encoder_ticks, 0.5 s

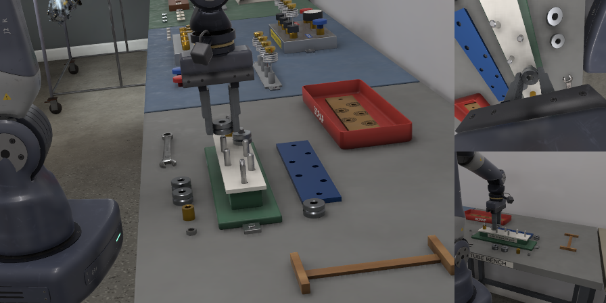R joints -16 10 102 0 68 -90, 380 89 91, 0 0 -100, -96 -27 0, 31. Torso joints 399. Base. Camera 620 -1034 454, -19 92 -34, 98 17 -9
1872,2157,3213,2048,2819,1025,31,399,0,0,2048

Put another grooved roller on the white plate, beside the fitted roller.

1871,2162,3225,2048,2802,1025,0,399,0,0,2048
